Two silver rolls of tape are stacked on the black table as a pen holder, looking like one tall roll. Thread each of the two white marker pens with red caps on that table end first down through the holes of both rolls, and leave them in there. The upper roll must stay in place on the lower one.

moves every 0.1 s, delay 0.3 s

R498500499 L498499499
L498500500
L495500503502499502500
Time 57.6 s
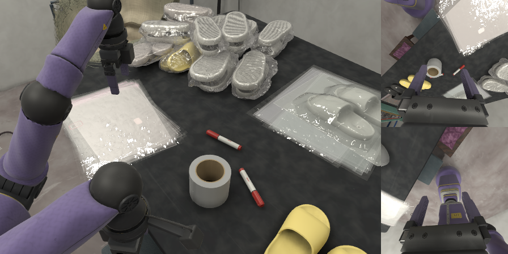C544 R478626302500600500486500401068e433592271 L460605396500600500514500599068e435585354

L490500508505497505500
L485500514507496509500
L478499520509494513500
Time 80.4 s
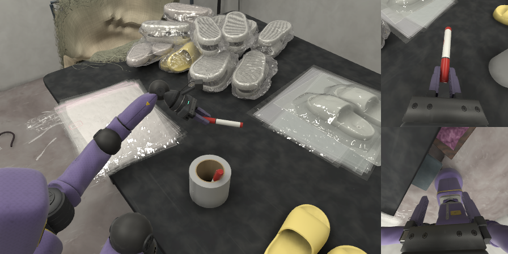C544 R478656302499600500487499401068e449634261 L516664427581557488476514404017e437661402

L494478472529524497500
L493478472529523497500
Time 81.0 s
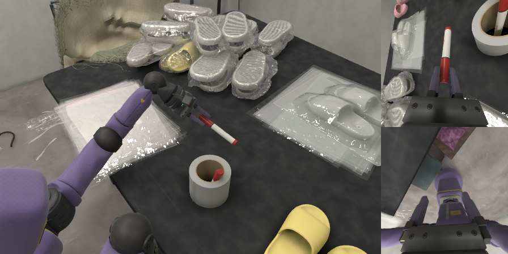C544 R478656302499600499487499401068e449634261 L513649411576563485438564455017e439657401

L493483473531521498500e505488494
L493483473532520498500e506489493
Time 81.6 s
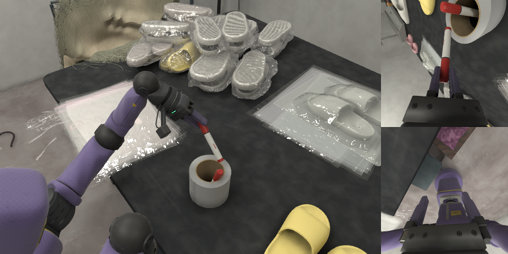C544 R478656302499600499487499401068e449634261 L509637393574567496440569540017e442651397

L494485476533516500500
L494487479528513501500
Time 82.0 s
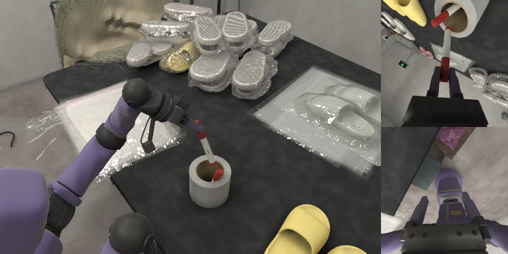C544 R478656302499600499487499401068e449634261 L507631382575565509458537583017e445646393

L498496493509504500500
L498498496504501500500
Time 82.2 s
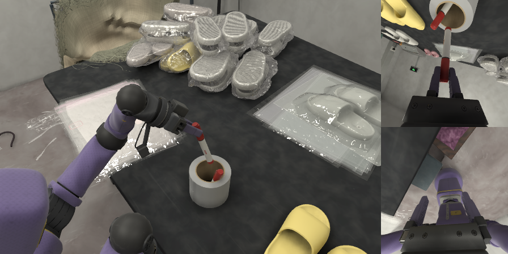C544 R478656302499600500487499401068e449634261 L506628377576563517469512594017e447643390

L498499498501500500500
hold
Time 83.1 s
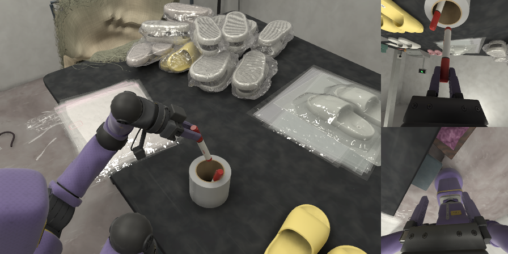C544 R478656302499600500487499401068e449634261 L505626374577561521474500596017e447642389

L500504499501500500500
L501511499502500501500
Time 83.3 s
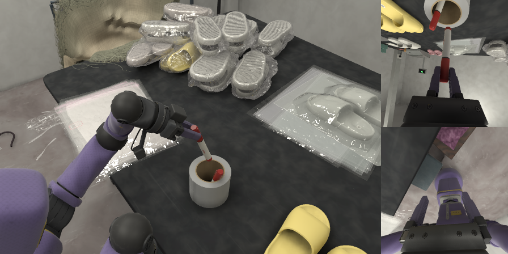C544 R478656302499600500487499401068e449634261 L505626375577561521474500596017e447642389

L502518498503500502500
L503524498503500503500
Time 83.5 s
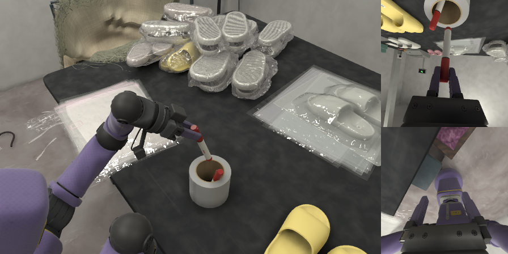C544 R478656302499600500487499401068e449634261 L505627375577561521474500596017e447642389

L503527500502500503500
L501528502
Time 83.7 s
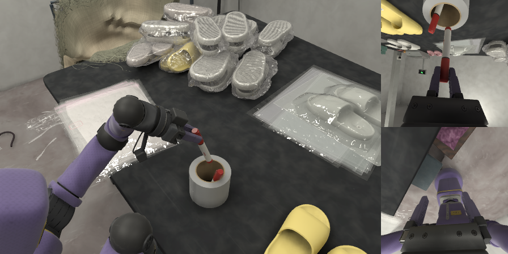C544 R478656302499600500487499401068e449634261 L506630375576561522474498596017e447643390

L500528502500500501500
L500527502
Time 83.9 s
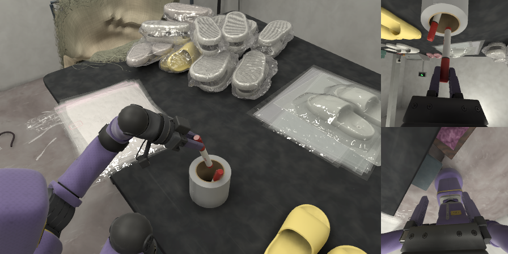C544 R478656302499600500487500401068e449634261 L507636374575562524474495596017e447646392

L500526502499500501500
L500525502
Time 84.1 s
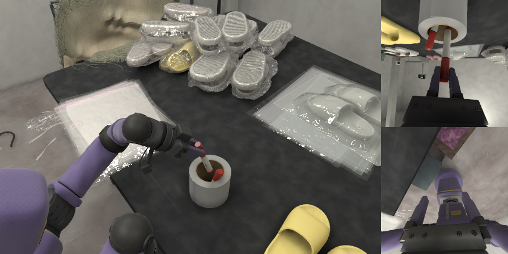C544 R478656302499600500487500401068e449634261 L508643375574562524474494596017e446650394

L499520502500501501500
L499515502
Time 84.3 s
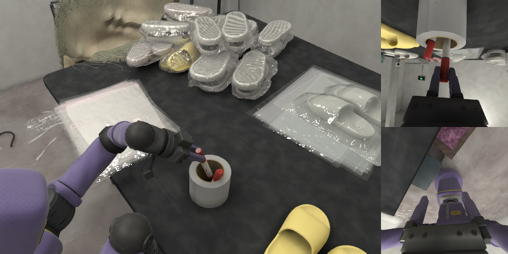C544 R478656302499600500487500401068e449634261 L508649376574563524474494596017e444653396

L499510500500500501500
L499505500500500501514
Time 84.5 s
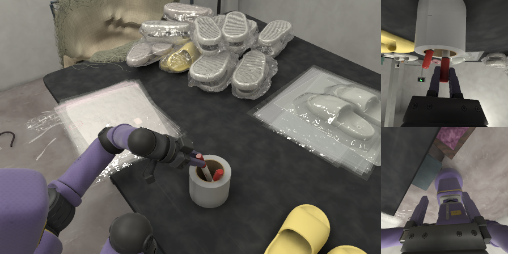C544 R478656302499600500487500401068e449634261 L508654376574563524474495596017e443656398

L499501499500500500500
L499500499
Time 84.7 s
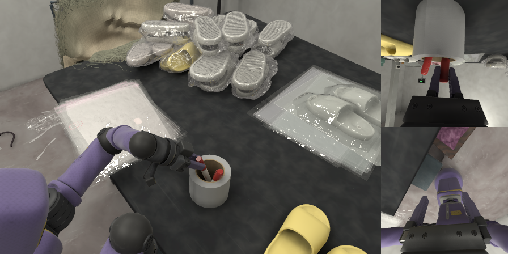C544 R478656302499600500487499401068e449634261 L508658377573564523474494596017e441658399

hold
hold
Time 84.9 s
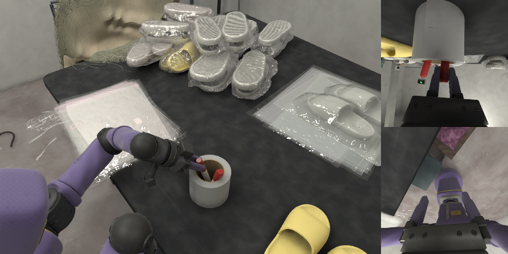C544 R478656302499600500487499401068e449634261 L508659377573564523474494596018e441658400

hold
L495494498
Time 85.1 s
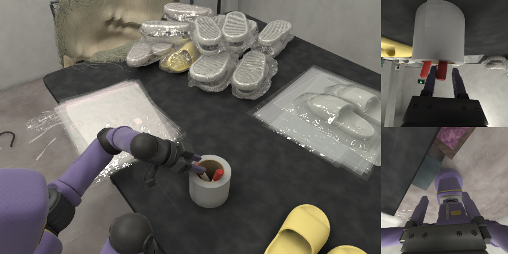C544 R478656302499600500487499401068e449634261 L509659377573564523474494596031e441658400

L490489497
L485481495
L480475493500500500537
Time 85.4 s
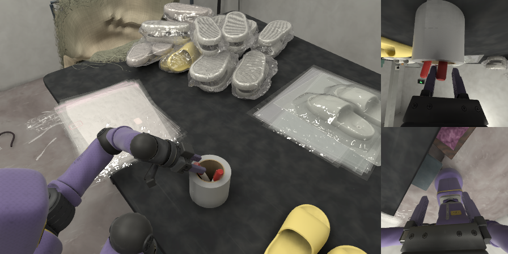C544 R478656302499600500487499401068e449634261 L509659377573564523474494596031e441658400

L475470492
L472467491e501481494
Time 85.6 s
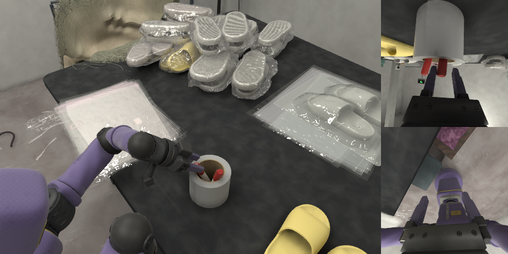C544 R478656302499600500487499401068e449634261 L507657376573564523474494596031e441657400

L473468491e499478493
L476471492e495477494
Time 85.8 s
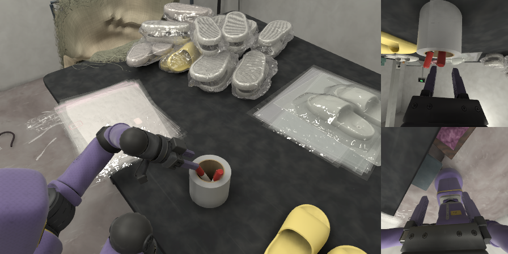C544 R478656302499600500487499401068e449634261 L502651375573564523474494596031e441655399

L482478494e493481496
L487485496e493485497
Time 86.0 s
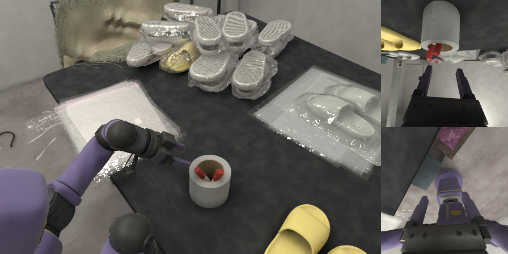C544 R478656302499600500487499401068e449634261 L497644373573564523474495597055e441651398

L494492498
L498497499
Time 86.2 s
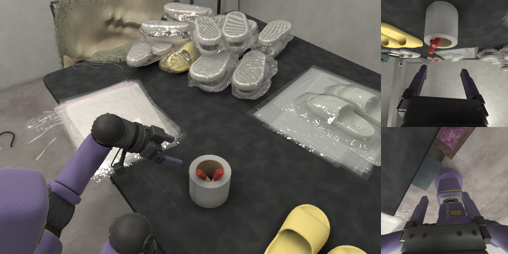C544 R478656302499600500487499401068e449634261 L491638371573564523474494597068e440646396

hold
hold
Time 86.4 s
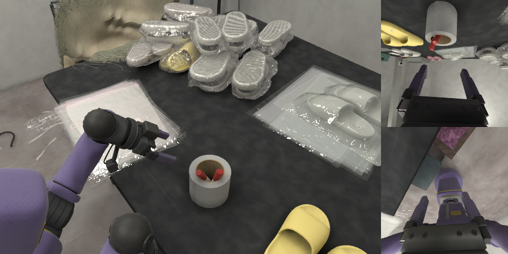C544 R478656302499600500487499401068e449634261 L489635371573564523474494596068e438643396

L498499499
hold
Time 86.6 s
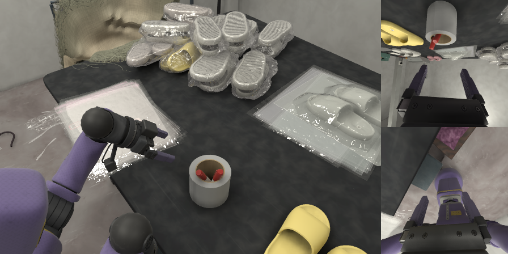C544 R478656302499600500487499401068e449634261 L488634371573564523474494596068e438642396

hold
hold
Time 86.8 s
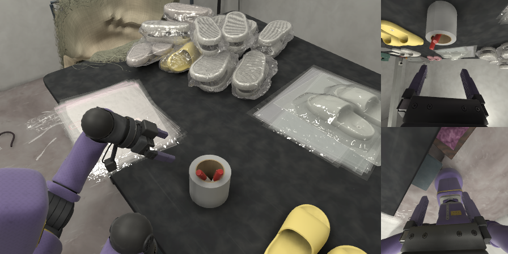C544 R478656302499600500487499401068e449634261 L488634371573564523474494596068e438642396

hold
hold
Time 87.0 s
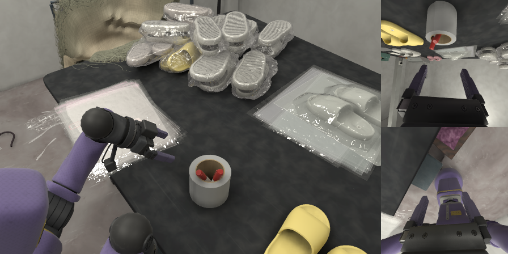C544 R478656302499600500487499401068e449634261 L488634371573564523474494596068e438642396

hold
hold
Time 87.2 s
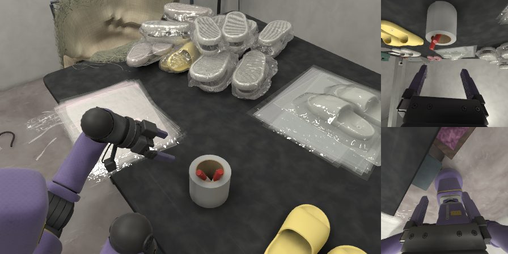C544 R478656302499600500487499401068e449634261 L488634371573564523474494596068e438642396

done
